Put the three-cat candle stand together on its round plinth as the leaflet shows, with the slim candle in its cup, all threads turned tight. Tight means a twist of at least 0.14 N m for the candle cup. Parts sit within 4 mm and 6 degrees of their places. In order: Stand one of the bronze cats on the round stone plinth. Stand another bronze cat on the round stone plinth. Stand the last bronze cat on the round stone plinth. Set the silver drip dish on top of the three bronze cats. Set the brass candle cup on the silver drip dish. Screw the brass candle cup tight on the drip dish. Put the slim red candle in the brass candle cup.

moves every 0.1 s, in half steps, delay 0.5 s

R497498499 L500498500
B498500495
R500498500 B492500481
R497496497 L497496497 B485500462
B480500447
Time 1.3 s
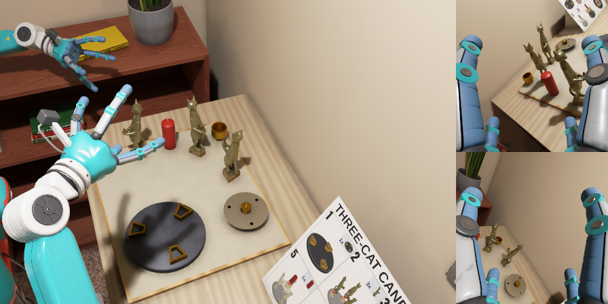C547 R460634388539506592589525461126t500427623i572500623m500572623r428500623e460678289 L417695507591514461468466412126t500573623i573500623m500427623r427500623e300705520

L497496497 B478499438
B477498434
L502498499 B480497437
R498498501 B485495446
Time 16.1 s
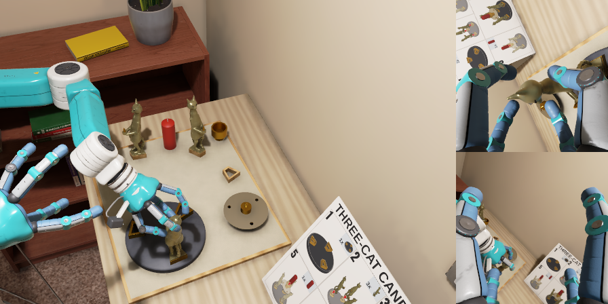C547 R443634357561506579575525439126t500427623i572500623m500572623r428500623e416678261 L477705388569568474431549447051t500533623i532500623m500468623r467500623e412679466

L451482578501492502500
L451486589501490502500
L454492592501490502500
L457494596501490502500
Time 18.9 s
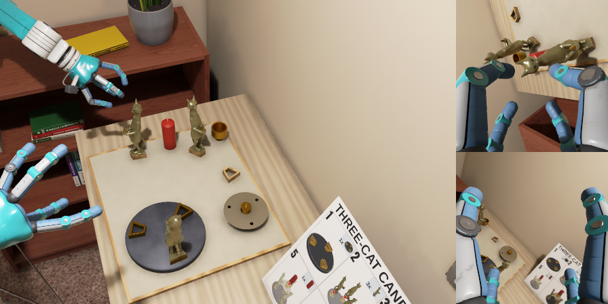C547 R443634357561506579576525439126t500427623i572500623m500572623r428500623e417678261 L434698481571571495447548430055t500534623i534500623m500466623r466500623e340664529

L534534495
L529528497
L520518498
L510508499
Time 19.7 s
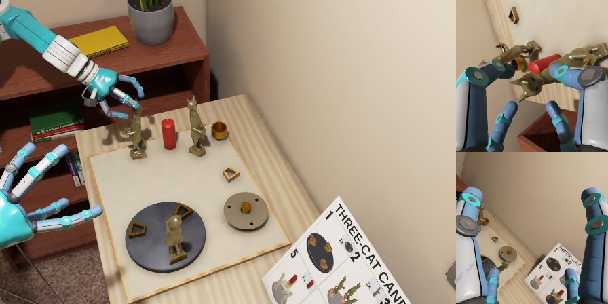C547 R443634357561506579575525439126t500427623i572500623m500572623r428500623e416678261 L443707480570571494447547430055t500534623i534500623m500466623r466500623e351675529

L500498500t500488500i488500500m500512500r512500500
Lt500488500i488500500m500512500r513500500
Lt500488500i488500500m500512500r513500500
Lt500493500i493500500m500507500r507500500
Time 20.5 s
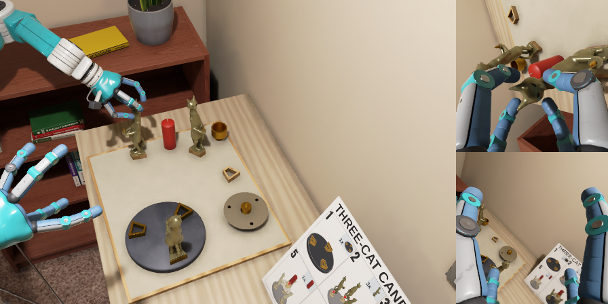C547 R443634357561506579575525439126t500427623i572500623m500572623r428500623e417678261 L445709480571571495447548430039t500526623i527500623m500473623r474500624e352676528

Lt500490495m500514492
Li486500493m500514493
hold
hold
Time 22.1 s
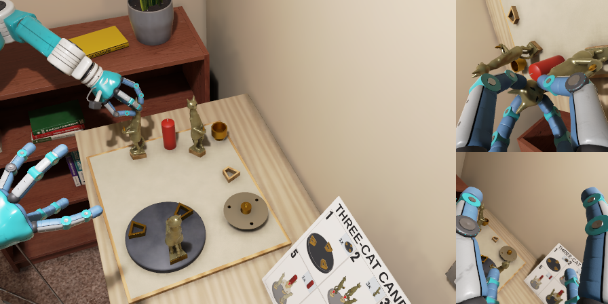C547 R443634357561506579575525439126t500427623i572500623m500572623r428500623e417678261 L445709480571571495447548430021t500517621i517500621m500483621r483500621e352676528

L532470444500488500500m499514493
L544474427500484500500m498514493r518501491
L549480417500480500500m498514493
L551482417500478500500m498514493
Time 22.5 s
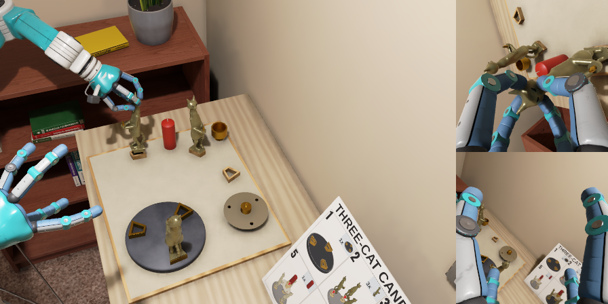C547 R443634357561506579575525439126t500427623i572500623m500572623r428500623e416678261 L446703479571571495447548430020t500516621i517500621m500483621r482500622e353674528

L551484415501480497500m498514493
L551486415501480497500m498514493
L552490412499480498500m498514493
L551492415500480500500m498514493
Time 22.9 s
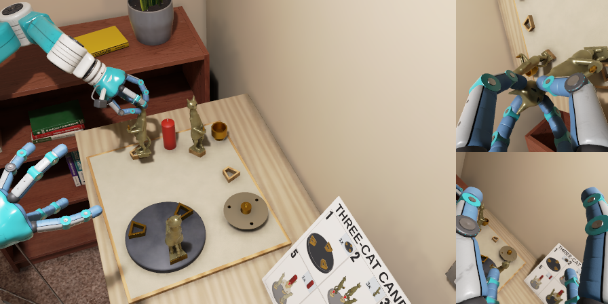C547 R443634357561506579575525439126t500427623i572500623m500572623r428500623e416678261 L453698468571571500453547426020t500516621i517500621m500483621r482500622e370675522

L548496420500482500500m497514493r518500490
L543498425499484498500m497514493
L534502441499488498500i487500494m497514493r519500490
L524506457499492498500m497514493
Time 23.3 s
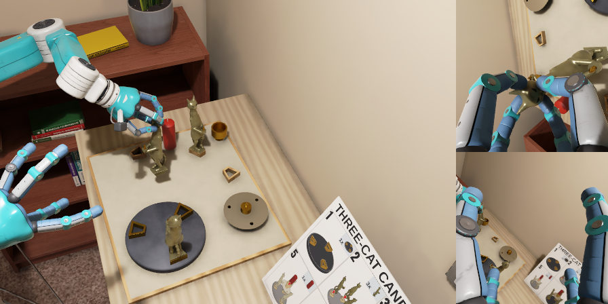C547 R443634357561506579575525439126t500427623i572500623m500572623r428500623e416678261 L463696452570571510464548420020t500516621i517500621m500483621r482500622e393675504

L513508475m497514493
L507506487m497514493
Lm497514493
L497498499m497514493
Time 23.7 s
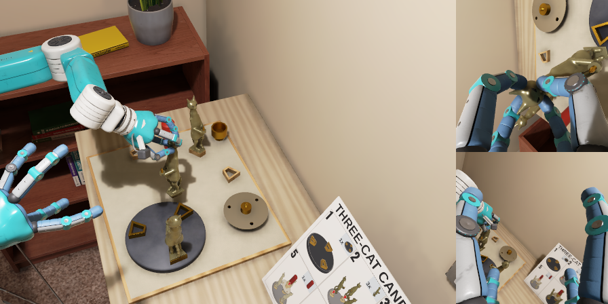C547 R443634357561506579575525439126t500427623i572500623m500572623r428500623e416678261 L476696432567571521477548415019t500516621i517500621m500483621r482500622e407673482

Li488500494m497514493r519500489
Lm497514493
Lt499493496m496514493
Lt499493496m496514493
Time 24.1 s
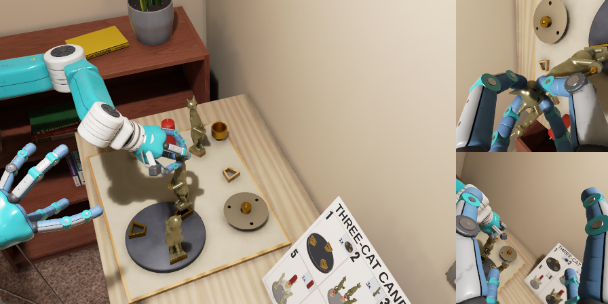C547 R443634357561506579575525439126t500427623i572500623m500572623r428500623e416678261 L480698426567571524480548414019t500516621i517500621m500483621r482500622e410673474

Lt499493496m496514493
L496496501t499493496m496513493
Lt499493496m496514493r520500489
Lm496514493
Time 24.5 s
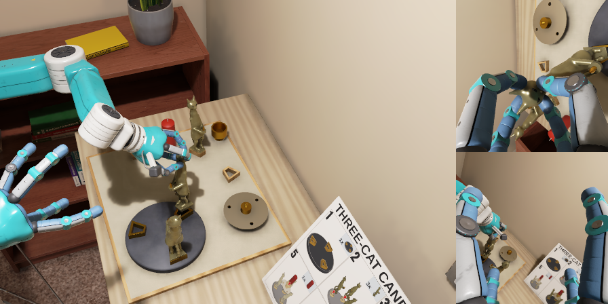C547 R443634357561506579575525439126t500427623i572500623m500572623r428500623e416678261 L480698426567571524480548414019t500516621i517500621m500483621r482500622e410674474

L497496499m496514493
Lm496514493
L499498498501496502500t499493497m496514493
L501502497502488506500t499493497m496514493
L503504495502482508500t499493497i489500495m496514493
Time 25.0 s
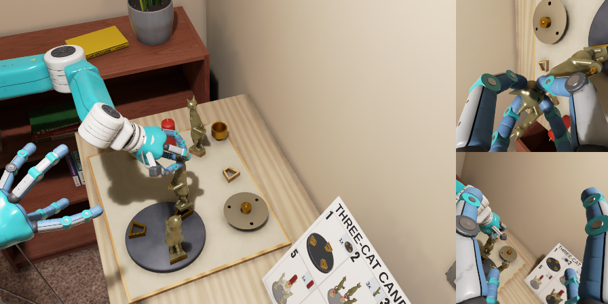C547 R443634357561506579575525439126t500427623i572500623m500572623r428500623e416678261 L480698426567571524480547414019t500516621i517500621m500483621r482500622e409674475

L503504497502482508500t499493496m496513493
L501500497502488506500t499493496m496513493r520500488
Lt499493496m495513493
Lt499493496m495513493
Lm495513493
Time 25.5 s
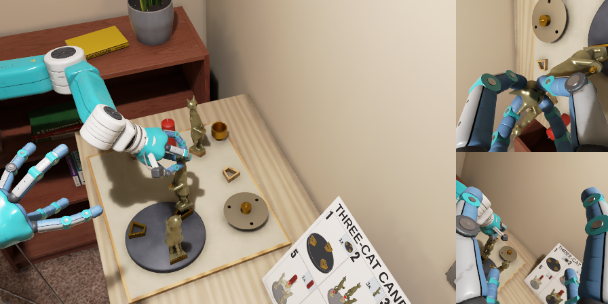C547 R443634357561506579575525439126t500427623i572500623m500572623r428500623e416678261 L480699426564572527483548414019t500516621i517500621m500483621r482500622e410673472

Lm495513493r520500489
L496498501498500501500t499493497m495513493
L496500501496500501500t499493497m495513493
L496500501496502501500t499493496m495513493
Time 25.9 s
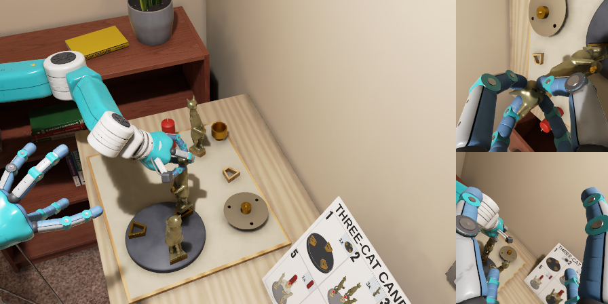C547 R443634357561506579575525439126t500427623i572500623m500572623r428500623e416678261 L481700426558574533488548413019t500516621i517500621m500483621r482500621e411673467

L496502501t499493496m495513493r520500488
L497504499t499493496m495513493
L497506499t499493496m495513493
L497506499t499493496m495513493
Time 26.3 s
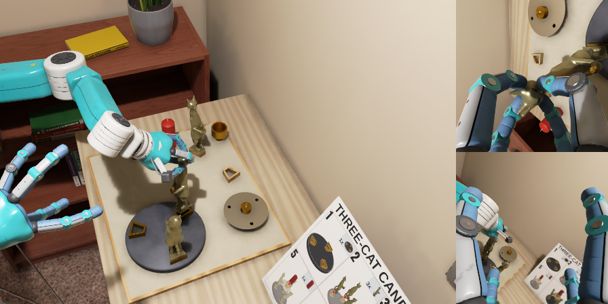C547 R443634357561506579575525439126t500427623i572500623m500572623r428500623e416678261 L481701426558574533488548413019t500516621i517500621m500484621r482500621e411673468

L498506501t499493496m495513493
L498506501t499493496i490501495m495513493
L497506499t499493496m495513493
L497506499t499493496m495513493
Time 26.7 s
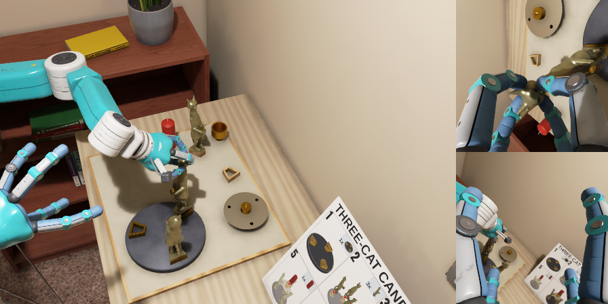C547 R443634357561506579575525439126t500427623i572500623m500572623r428500623e416678261 L480703426558575531487546412019t500516621i517500621m500484621r482500621e411674469

L497506499t499493496m495513493
L496504499t499493497m495513494
Lt499493497m495513493
L498496501t499494498m495513493
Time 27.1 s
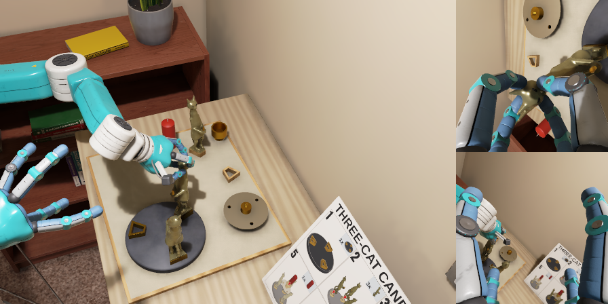C547 R443634357561506579575525439126t500427623i572500623m500572623r428500623e416678261 L481705426558575531487546412019t500516621i517500621m500484621r482500621e411675469

Lt499494497i488501495m495513493
Lt499494497m495513493r518500490
L497496499t499494496m495513493
Lt499494497m494513494
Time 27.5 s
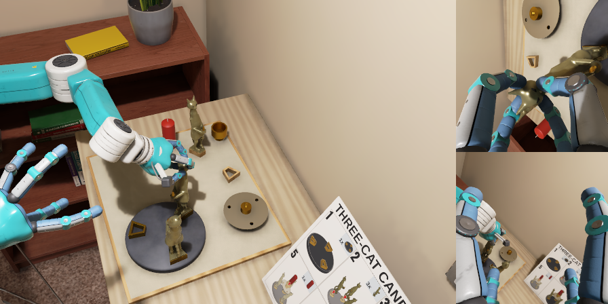C547 R443634357561506579575525439126t500427623i572500623m500572623r428500623e416678261 L480706426558575531488547412018t500515620i517500621m500484621r483500621e411676469

Lt499493497i489501495m494513494
Lt499497499i494500498m497507497r511500495
Lt500499500i499500500m500501500r501500500
L496496499t500501500i501500500m500499500r499500500
Lt500503500i503500500m500498500r498500500
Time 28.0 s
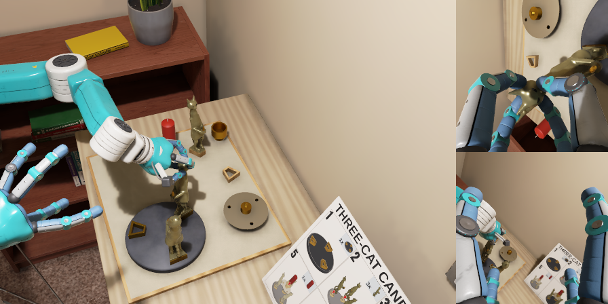C547 R443634357561506579575525439126t500427623i572500623m500572623r428500623e416678261 L480706426558575531487547412018t500516621i517500621m500484620r483500621e411676469

Lt500504500i504500500m500497500r497500500
Lt500509500i508500500m500492500r493500500
Lt500514501i512500501m500485501r488500501
Li511500501r488500501
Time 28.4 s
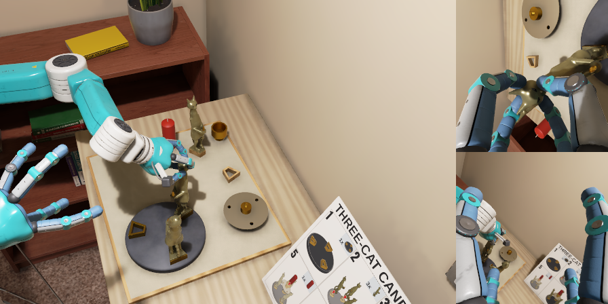C547 R443634357561506579575525439126t500427623i572500623m500572623r428500623e416678261 L480706426558575531487547412019t500516621i518500621m500483621r482500621e411676469

L492490496t500508501i509500501m500491501
L481474491i505500501m500496501e500472500
L468458485e499456503
L460448481m500499501e496450501
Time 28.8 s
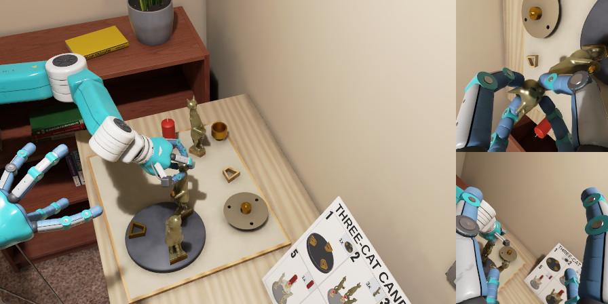C547 R443634357561506579575525439126t500427623i572500623m500572623r428500623e416678261 L480706426558575531487546412026t500520621i521500621m500480621r479500622e411676469

L462454485e494450502
L472462498500502500500t500501500
L480476515500506500500
L484480536499514498500
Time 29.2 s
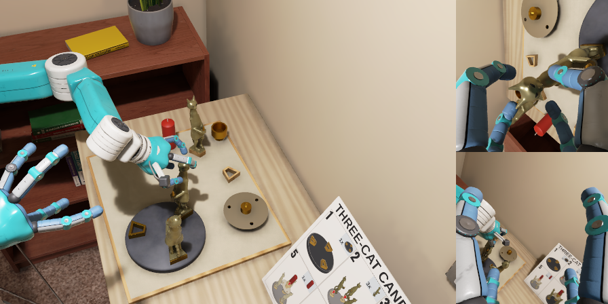C547 R443634357561507579575525439126t500427623i572500623m500572623r428500623e416678261 L479704425558575531487546412053t500533623i533500622m500467622r467500623e411673469

L486484555497524499500
L488488573498532501500
L488494581500536500500
L491498585499538498500e440530601
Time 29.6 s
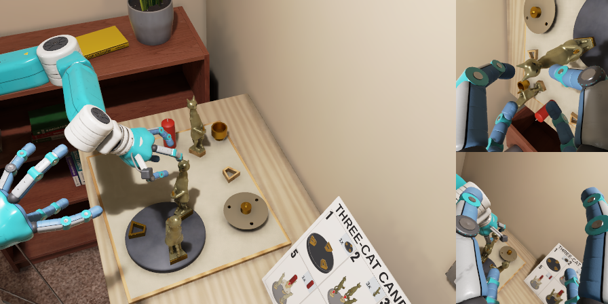C547 R443634357561506579576525439126t500427623i572500623m500572623r428500623e417678261 L472695422558575531487547412055t500534623i534500623m500466623r467500623e410664470

L496500585499538498500e435534592
L499502584499538498500
L499504584497538499500
L499504584497538499500
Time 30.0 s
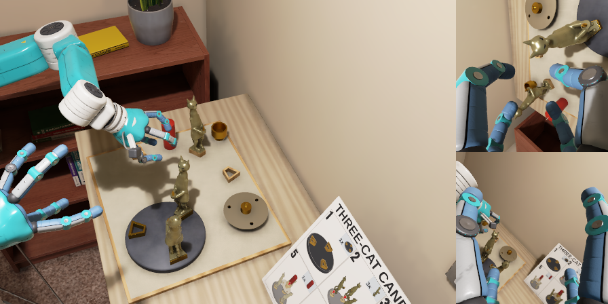C547 R443634357561506579576525439126t500427623i572500623m500572623r428500623e417678261 L469691434563575520473546415055t500534623i534500623m500466623r466500623e404663486

L502506585499540498500
L504508585499540498500
L504508585499538498500
L506510584499538498500
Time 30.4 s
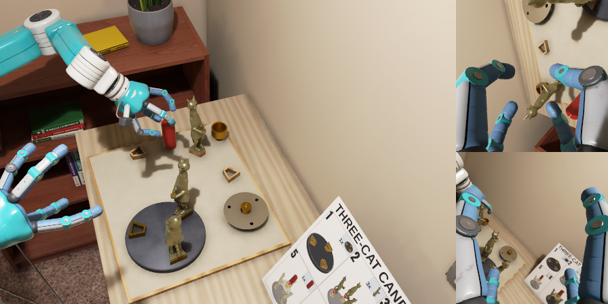C547 R443634357561506579576525439126t500427623i572500623m500572623r428500623e416678261 L468692452568574500450546426055t500534623i534500623m500466623r466500623e390669507

L506510580499536498500
L509514575499530498500
L510514558501522497500
L507512529
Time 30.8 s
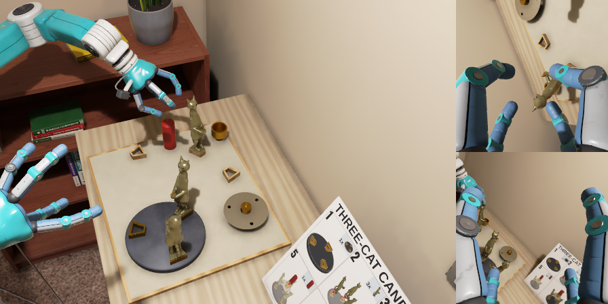C547 R443634357561506579576525439126t500427623i572500623m500572623r428500623e416678261 L469693470566572480432546443055t500534623i534500623m500466623r466500623e375672518

L506506511
L503502501500500500500
hold
hold
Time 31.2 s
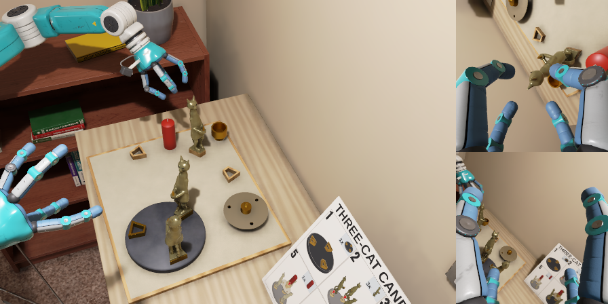C547 R443634357561506579575525439126t500427623i572500623m500572623r428500623e416678261 L471696487560571463421547461055t500534623i534500623m500466623r466500623e371676521

hold
L503502497
L512508492
L520516485
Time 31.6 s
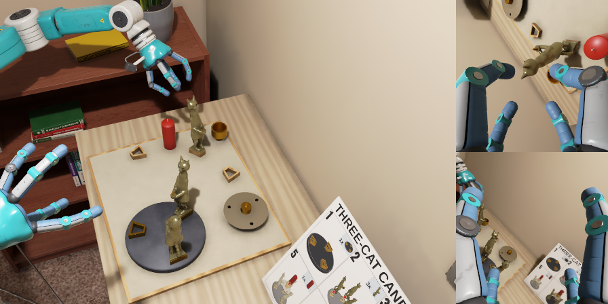C547 R443634357561506579575525439126t500427623i572500623m500572623r428500623e416678261 L472699491559571460419547465055t500534623i534500623m500466623r466500623e372677521

L526522481
L529530480
L529532480
L524526482
L517518486
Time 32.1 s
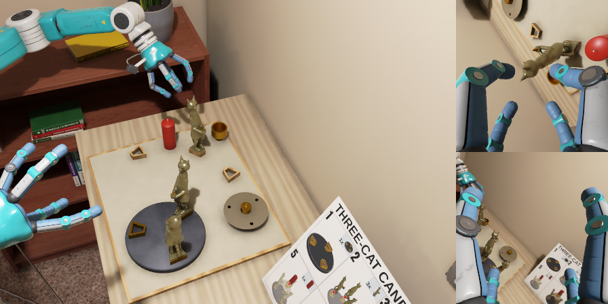C547 R443634357561506579575525439126t500427623i572500623m500572623r428500623e416678261 L474700491559571460419547465055t500534623i534500623m500466623r466500623e373678520

L508508493
hold
hold
hold
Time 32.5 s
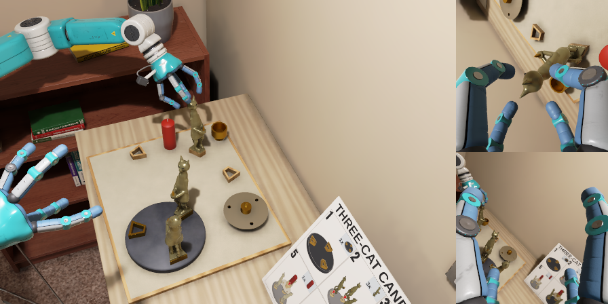C547 R443634357561506579575525439126t500427623i572500623m500572623r428500623e416678261 L480707487558571460419547465055t500534623i534500623m500466623r466500623e379681516

L498500501t500492501i492500501m500509500r507500501
Lt500489501i489500501m500512500r511500501
L498500501t500488500i488500500m500512500r511500500
Lt500487500i487500500m500513500r513500500
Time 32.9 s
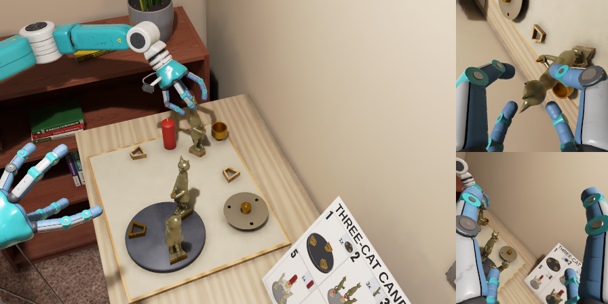C547 R443634357561506579575525439126t500427623i572500623m500572623r428500623e416678261 L482709485559571460419547465055t500534623i534500623m500466623r466500623e381683515

Lt500496499i496500499m500503499r504500499
Lt500493497i490500496m500510496r510500496
Lt500488494i482500491m500517491r518500491
Lt500484493i478500489m500521489r522500489
Lt500485493i481500490r519500490
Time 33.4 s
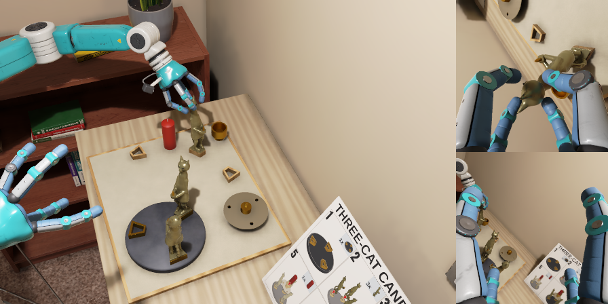C547 R443634357561506579575525439126t500427623i572500623m500572623r428500623e416678261 L482710485559571460419547465033t500523623i524500624m500476623r476500623e381683515

Lt500490496i488500495m500512495r512500495
hold
hold
Li487500494m500513494
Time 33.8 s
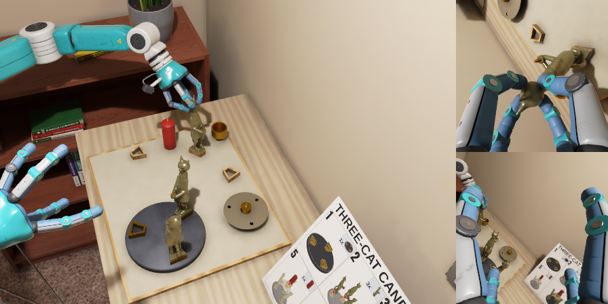C547 R443634357561506579575525439126t500427623i572500623m500572623r428500623e416678261 L482710485558571460419547465020t500517622i516500621m500484621r483500621e381683515

hold
L497492499
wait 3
L498482501
L497468499
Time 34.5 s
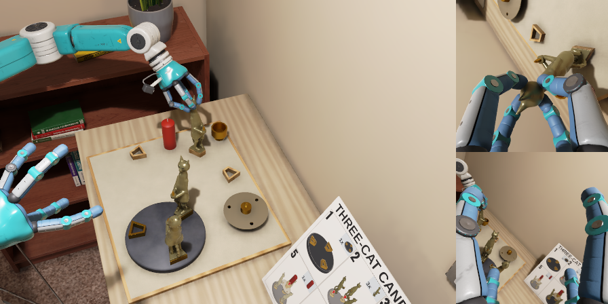C547 R443634357561506579575525439126t500427623i572500623m500572623r428500623e416678261 L483710485558571460419547465020t500517623i516500622m500483622r484500622e381683515

L497450499
L494438495500498500500t500488494i485500492m500515493r515500493
L489420487500492500500t500487493i483500491m500517492r516500492
L485412473501486497500t500485492i481500489m500518490r518500490
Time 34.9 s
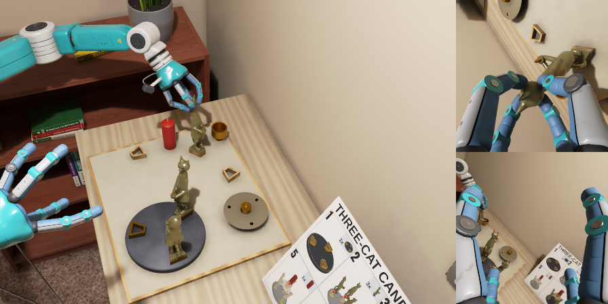C547 R443634357561506579575525439126t500427623i572500623m500572623r428500623e416678261 L483710485558571460419547465020t500517623i516500622m500483622r484500622e381683515

L476414457501482497500
L469422443500480500500
L465434429498478501500r517500491
L462448420498478501500
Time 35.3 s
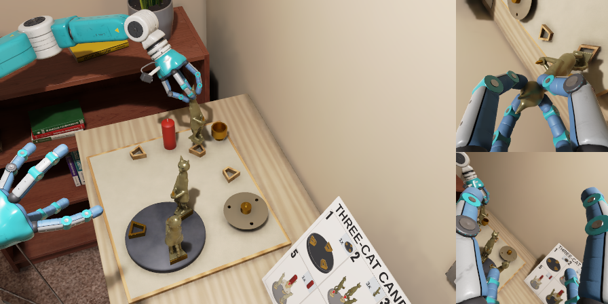C547 R443634357561506579575525439126t500427623i572500623m500572623r428500623e416678261 L482699484559571461420547463020t500517623i516500622m500484622r484500622e382679514

L458458415500478500500
L457466411499476498500
L456478409499476498500
L456484407498478501500
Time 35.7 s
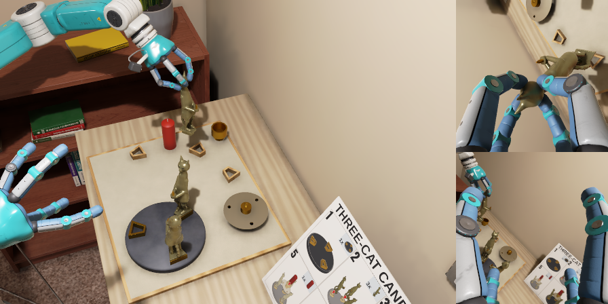C547 R443634357561506579575525439126t500427623i572500623m500572623r428500623e416678261 L477682474564571470426547453019t500517622i516500622m500484622r485500622e380669515

L456492407498478501500
L456496407500476500500
L456506409500476500500
L456514409499478498500
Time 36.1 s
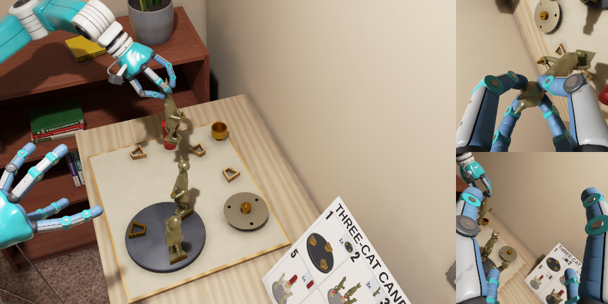C547 R443634357561506579575525439126t500427623i572500623m500572623r428500623e416678261 L469674456569570481435548441019t500517622i516500622m500484622r485500622e383662512

L458524413499478498500
L459534417498478501500
L463548424498478501500
L469560434499478498500
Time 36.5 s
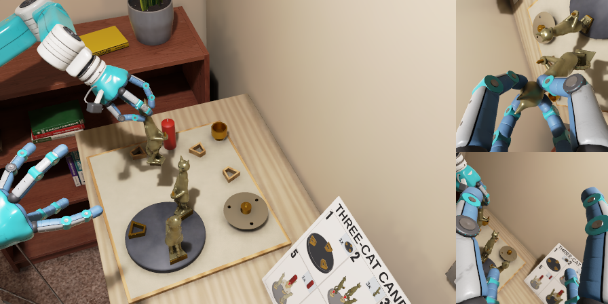C547 R443634357561506579575525439126t500427623i572500623m500572623r428500623e416678261 L460674436570571493446547431019t500517622i516500622m500484622r485500622e391656503

L477564455499484498500e524502442
L485560473500490500500e512496465
L493548490500494500500
L496534495
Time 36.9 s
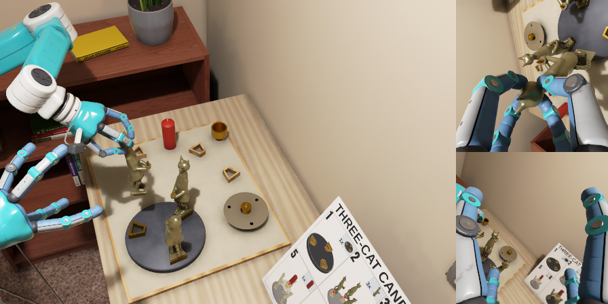C547 R443634357561506579575525439126t500427623i572500623m500572623r428500623e416678261 L451681417570571505458547423019t500517622i516500622m500484622r485500622e401654487

L497516499
hold
hold
Li481501489m501518491r516501492
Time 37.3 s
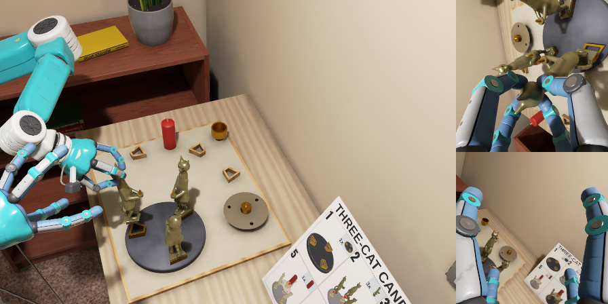C547 R443634357561506579575525439126t500427623i572500623m500572623r428500623e416678261 L447693409570571512466547419019t500516622i516500622m500484622r485500622e407655474

Li481501489m501518491r516501492
Li481501489m501518491r516501492
L497498499i481501489m501518490
Li481501489m501518490
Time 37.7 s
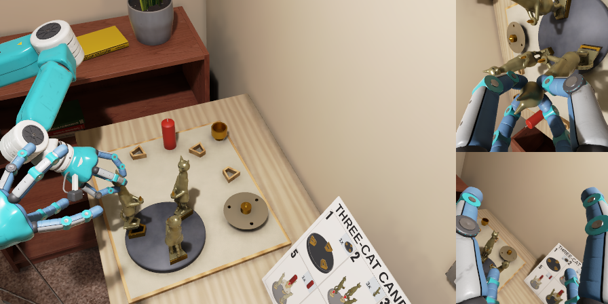C547 R443634357561506579575525439126t500427623i572500623m500572623r428500623e416678261 L447698408570571513467547418019t500516622i516500622m500484622r485500622e408657473

Li481501489m501518490
L498496501i481501489m502518490
Li481501489m502518490
Li481501489m502518490
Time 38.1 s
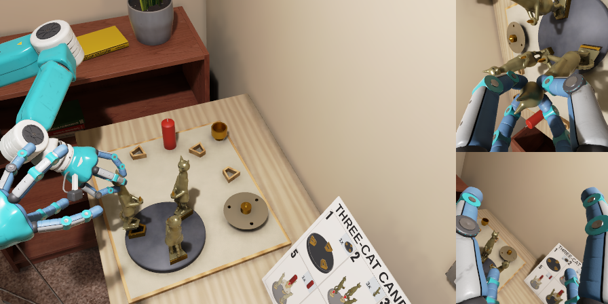C547 R443634357561506579575525439126t500427623i572500623m500572623r428500623e416678261 L447698408570571513467547418019t500516622i515500622m500484622r485500622e408657473

L497498499499500498500i481501489m502518490r516501492
L496500499501500496500i481501489m502518490r516501492
L495502497504500492500i481501489m502518490r516501492
L495504497504500492500i481501489m502518490
L496504499504498492500i481501489m502518490r516501492
L496504499504498492500i481501489m502518490r516501492
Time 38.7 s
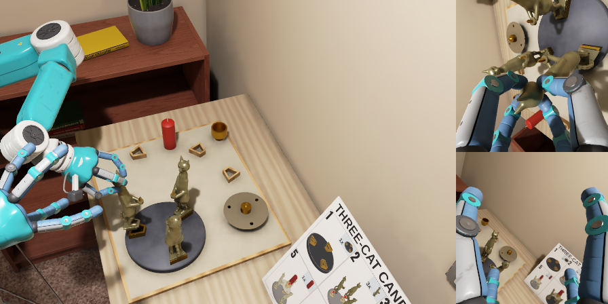C547 R443634357561506579575525439126t500427623i572500623m500572623r428500623e416678261 L447699408570571513467547418019t500516622i515500622m500484622r485500622e408657473

L496504499503500495500i481501489m502518490r516501492
L496506499i481501489m502518490r516501492
L496506499i481501489m502518490r516501492
L497506499i481501489m502518490r516501492
